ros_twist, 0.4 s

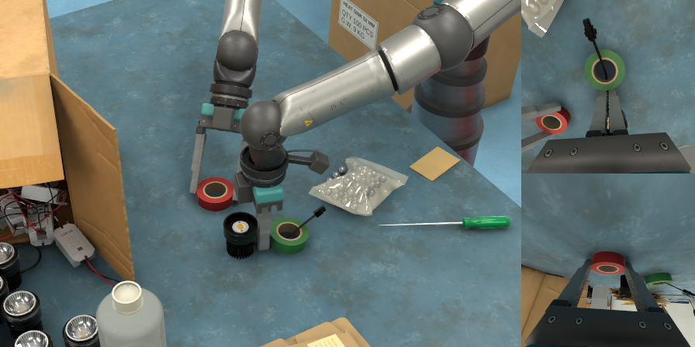R 559 51 16, 46 48 -75, -72 69 0, 60. L 551 183 14, 0 1 -100, 33 95 1, 2. Camera 1058 961 1000, -40 -62 -67, -85 53 2

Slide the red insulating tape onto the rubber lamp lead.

right_twist: {linear: {x: 0.000, y: 0.001, z: 0.000}, angular: {x: 0.00, y: 0.00, z: 0.00}}
right_gripper: {position: 0.049}
left_twist: {linear: {x: 0.000, y: 0.000, z: 0.000}, angular: {x: 0.00, y: 0.00, z: 0.00}}
left_gripper: {position: 0.000}
